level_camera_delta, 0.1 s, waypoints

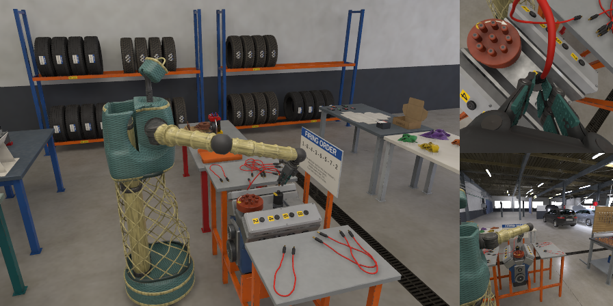R 323 943 1900, -33 89 32, 71 0 71, 15. Base. Camera 1128, 0 37 93, 100 1 0

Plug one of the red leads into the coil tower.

R498506502500500500485 B500500500
